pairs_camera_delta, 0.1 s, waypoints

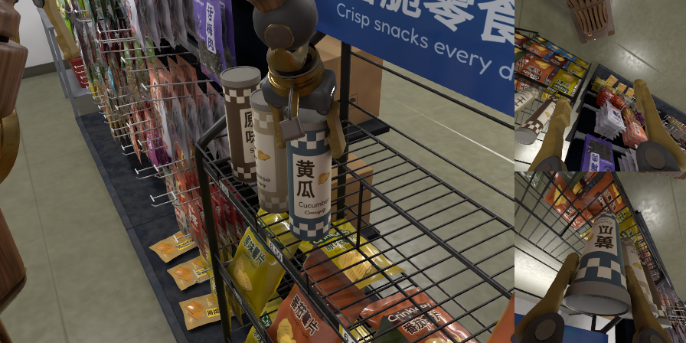R 76 -45 707, 21 60 77, -90 -18 39, 67. L -350 -198 797, 6 83 55, -95 -12 29, 100. Camera 533, -7 -83 -55

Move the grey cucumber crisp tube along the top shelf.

R: position x=-1 y=+14 z=+6 rotation rx=+0.0 ry=+0.3 rz=+0.8 grip=-2 | L: position x=+0 y=+0 z=+1 rotation rx=+0.1 ry=+0.0 rz=+0.0
